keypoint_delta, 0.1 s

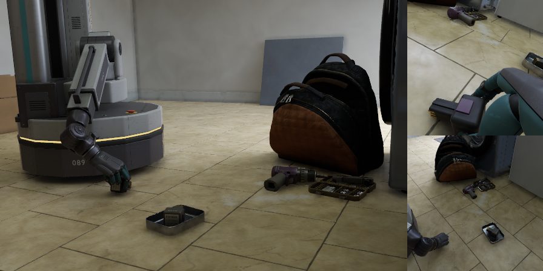R -307 440 1445, 13 93 34, 93 0 -37, 44, tips 15 15 122, 24 73 123, 6 74 122, -8 31 76, -18 31 68. Camera 478, -1 19 98, 100 3 0

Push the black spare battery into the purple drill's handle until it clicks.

R500499500515499494485499506t501517497i499488498m500492498r500499496l502500496
